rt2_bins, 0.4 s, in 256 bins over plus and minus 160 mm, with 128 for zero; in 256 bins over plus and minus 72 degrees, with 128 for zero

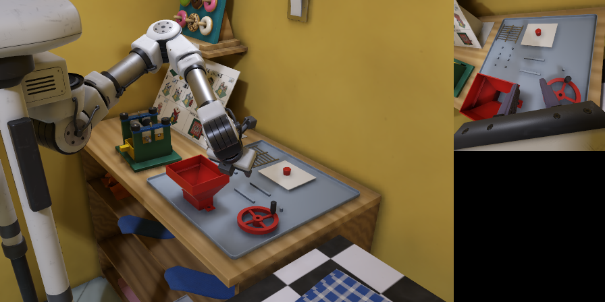R 603 -202 147, 58 32 -75, 36 -92 -12, 42. Base. Camera -77 -887 693, 61 65 -46, 73 -68 1

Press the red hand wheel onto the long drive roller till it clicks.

0 113 83 80 128 109 136 158 128 128 128
